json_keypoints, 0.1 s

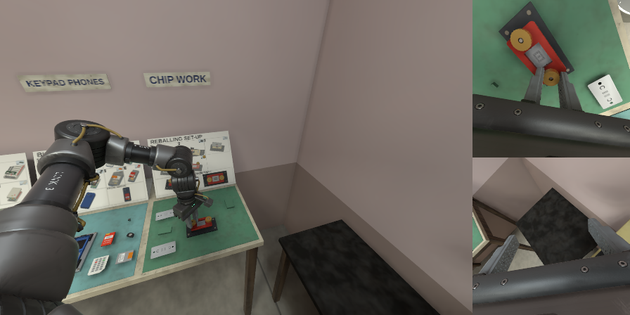R 479 -417 292, 71 25 -66, 19 -97 -16, 110. L 481 383 48, 1 0 -100, -99 12 -1, 24. Base. Camera 134 37 609, 79 35 -50, 41 -91 0
{"right": {"points": [394.3, -447.0, 371.8, 466.4, -353.9, 302.8, 491.6, -479.7, 281.8]}, "left": {"points": [480.0, 382.5, 168.1, 459.3, 385.2, 48.0, 502.6, 379.8, 48.3]}, "base": [0.0, 0.0, 0.000]}

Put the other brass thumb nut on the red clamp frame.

{"right": {"points": [393.7, -447.0, 371.8, 465.9, -353.9, 302.9, 491.1, -479.7, 282.0]}, "left": {"points": [478.9, 382.8, 167.0, 452.0, 371.0, 47.0, 505.9, 394.1, 46.9]}}
